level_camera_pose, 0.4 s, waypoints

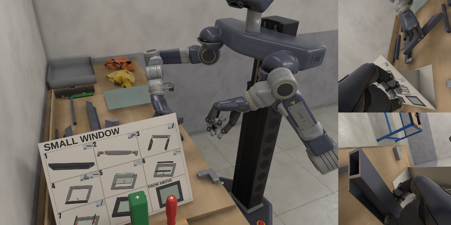R -53 648 943, -35 89 -29, 66 2 -75, 24, tips 15 27 124, 23 66 126, 6 66 125, -10 42 56, -22 42 51. L 144 490 692, -34 90 -26, 81 15 -56, 5, tips 15 -37 125, 24 -57 125, 6 -57 125, -10 -41 66, -21 -39 59. Base. Camera 749, 0 51 86, 100 1 0
R487662486465589471566502425024t500500500i500500500m500500500r500500500l500500500 L536622423466590474581515444005t500500500i500500500m500500500r500500500l500500500 B500500500

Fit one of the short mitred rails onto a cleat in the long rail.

R498669469456588484535500406010t503530489i499484495m499488495l501500500 Lt500501500i500500499m500500499
